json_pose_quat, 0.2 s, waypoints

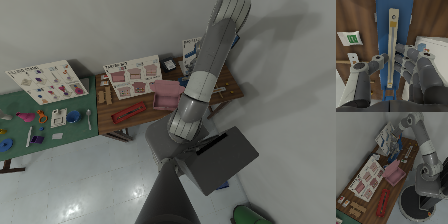R 440 -409 99, 0 1 -100, 97 -26 0, 13, tips 0 -20 175, 30 17 178, 0 17 178, -30 17 178. Camera -12 128 913, 31 -19 -93, -51 -86 0
{"arm": {"position": [0.440, -0.409, 0.099], "rotation": [0.002, -0.794, -0.608, -0.004], "gripper": 0.013, "thumb": [0.000, -0.020, 0.175], "index": [0.030, 0.017, 0.178], "middle": [0.000, 0.017, 0.178], "ring": [-0.030, 0.017, 0.178]}}

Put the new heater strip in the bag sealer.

{"arm": {"position": [0.440, -0.409, 0.091], "gripper": 0.000, "thumb": [0.000, -0.010, 0.172], "index": [0.030, 0.011, 0.176], "middle": [0.000, 0.011, 0.176], "ring": [-0.030, 0.013, 0.176]}}
